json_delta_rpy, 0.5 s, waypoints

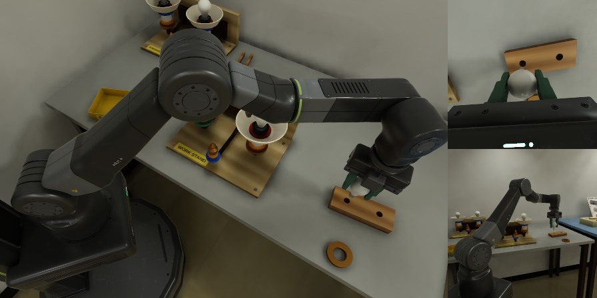R 718 -216 89, 0 0 -100, 64 -77 0, 41. Camera 320 -379 661, 20 53 -83, 95 -32 2

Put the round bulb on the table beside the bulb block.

{"arm": {"position": {"x": 28.7, "y": -28.6, "z": -10.2}, "grip": 0.34}}
